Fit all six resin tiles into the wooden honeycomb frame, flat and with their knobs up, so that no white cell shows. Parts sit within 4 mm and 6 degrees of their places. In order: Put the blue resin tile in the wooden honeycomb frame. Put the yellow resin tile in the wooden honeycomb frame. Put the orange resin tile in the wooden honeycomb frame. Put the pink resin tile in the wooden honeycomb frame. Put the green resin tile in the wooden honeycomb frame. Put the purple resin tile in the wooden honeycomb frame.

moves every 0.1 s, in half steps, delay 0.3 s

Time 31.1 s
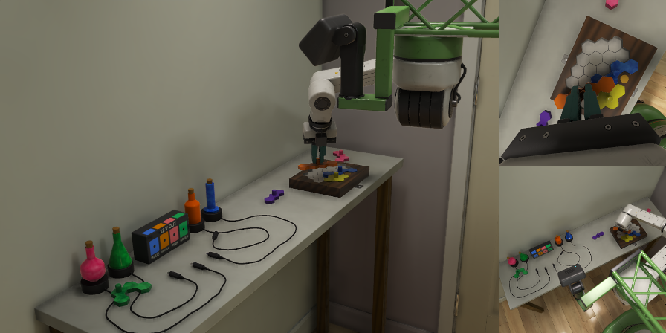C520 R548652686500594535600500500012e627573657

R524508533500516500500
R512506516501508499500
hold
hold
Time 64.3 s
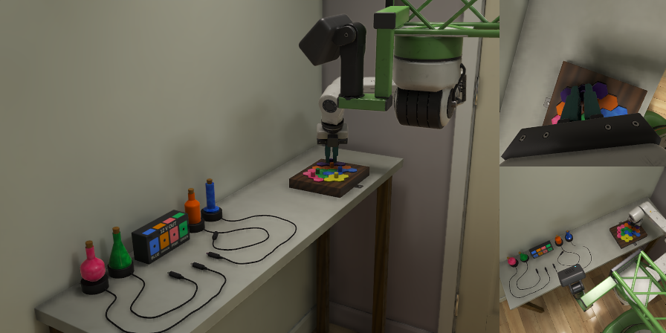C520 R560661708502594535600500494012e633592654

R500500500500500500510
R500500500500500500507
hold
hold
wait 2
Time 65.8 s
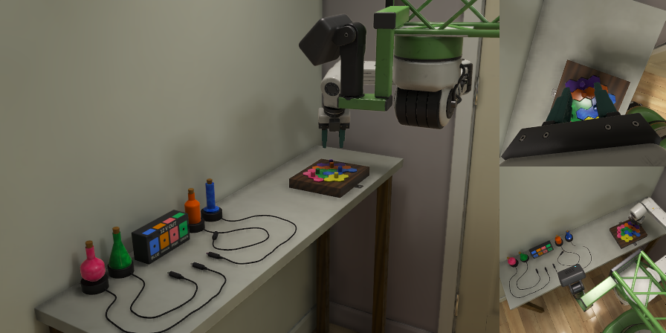C520 R562642702502594535600500494051e638582653

R502486490
R500498497
hold
hold
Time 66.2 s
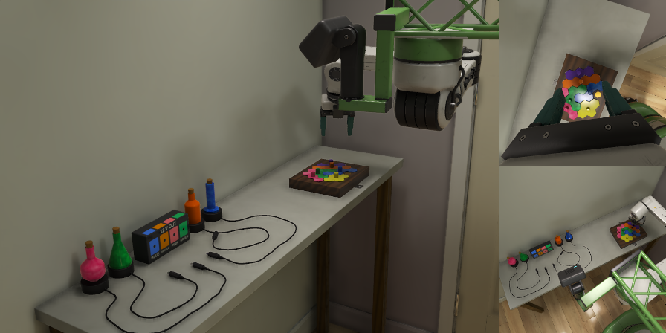C520 R563634696502594535600500494070e640577651

hold
hold
hold
hold
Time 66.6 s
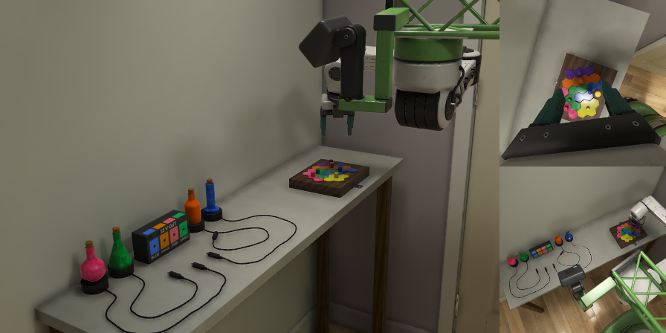C520 R563634696502594535600500494070e640577651

hold
hold
hold
hold
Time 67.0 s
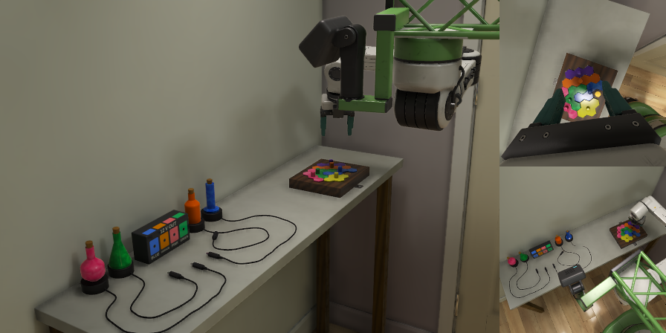C520 R563634696502594535600500494070e640577651

done
